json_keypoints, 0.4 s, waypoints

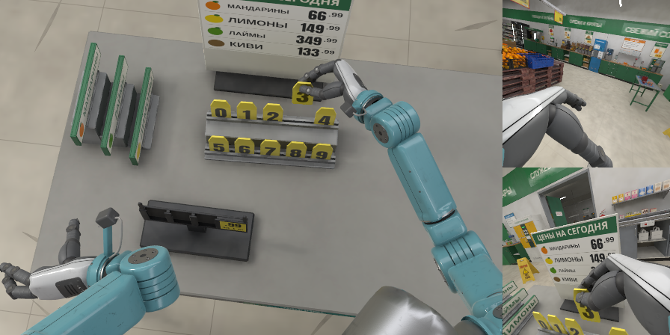R 636 -193 241, 43 69 -58, 86 -51 4, 0, tips 15 38 124, 20 52 126, 4 53 125. L 434 348 457, 77 21 -61, 27 -96 0, 96, tips 15 12 123, 21 -106 124, 4 -106 125. Base. Camera 92 145 1440, 33 -13 -94, -37 -93 0
{"right": {"points": [584.0, -276.0, 310.0, 627.5, -188.0, 240.4, 644.7, -198.2, 241.1], "thumb": [15.1, 38.0, 124.1], "index": [20.5, 52.2, 125.6], "middle": [3.7, 53.0, 124.9]}, "left": {"points": [342.0, 322.4, 530.3, 449.3, 291.9, 457.5, 418.4, 403.7, 457.4], "thumb": [15.1, 11.9, 123.1], "index": [21.2, -105.6, 124.3], "middle": [4.1, -106.2, 125.3]}, "base": [0.0, 0.0, 0.000]}

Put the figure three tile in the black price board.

{"right": {"points": [546.7, -128.7, 340.5, 589.1, -44.9, 265.2, 606.2, -55.2, 266.0], "thumb": [16.2, 47.7, 120.8], "index": [20.0, 44.5, 122.7], "middle": [4.7, 51.0, 123.9]}, "base": [0.1, 0.2, 0.000]}
